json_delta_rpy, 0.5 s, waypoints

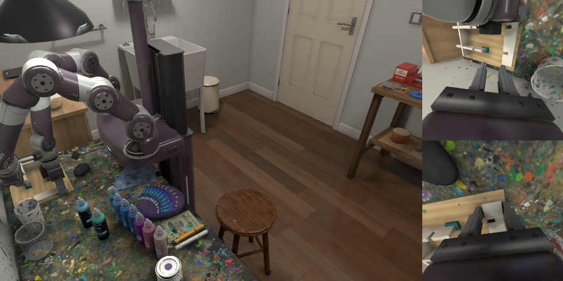R 355 -5 23, 0 0 -100, -5 100 0, 47. L 467 27 145, -2 -58 -82, 11 81 -58, 28. Base. Camera 323 1054 829, -46 -69 -56, -83 55 0

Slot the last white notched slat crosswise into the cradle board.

{"right": {"position": {"x": 0.4, "y": -0.1, "z": 12.2}, "rotation": {"roll": 0.2, "pitch": 0.0, "yaw": 0.0}, "grip": 0.33}, "left": {"position": {"x": 0.1, "y": 0.0, "z": -0.1}}}
